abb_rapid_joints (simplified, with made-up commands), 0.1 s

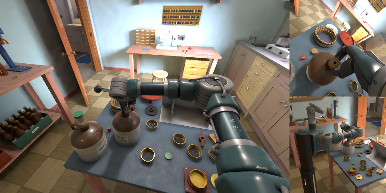R joints 93 36 -97 96 -124 85 -86, 624 -118 232, -1 4 -100, 86 -50 -3, 38, tips 17 17 125, 24 73 126, 6 68 125, -10 43 56, -22 42 51. Torso joints 704. Base. Camera 136 -35 680, 74 -29 -60, -37 -93 0
MoveAbsJ [93.4,35.8,-96.9,95.8,-123.6,84.6,-86.2], v10, fine, tool0;
g_MoveTo 38.4;
Set_thumb [17.0,17.0,124.7];
Set_index [24.5,72.6,125.7];
Set_middle [6.4,68.2,125.0];
Set_ring [-10.4,43.2,55.8];
Set_little [-22.2,42.2,50.6];
Set_torso [703.6];
Set_base [0.0,0.0,0.0];

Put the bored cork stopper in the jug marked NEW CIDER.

MoveAbsJ [94.7,35.7,-96.1,95.2,-122.3,85.5,-87.6], v80, fine, tool0;
g_MoveTo 43.5;
Set_thumb [17.0,13.5,124.7];
Set_index [24.4,76.7,125.8];
Set_middle [6.4,72.8,125.0];
Set_ring [-10.7,42.7,55.6];
Set_little [-21.8,42.2,50.5];
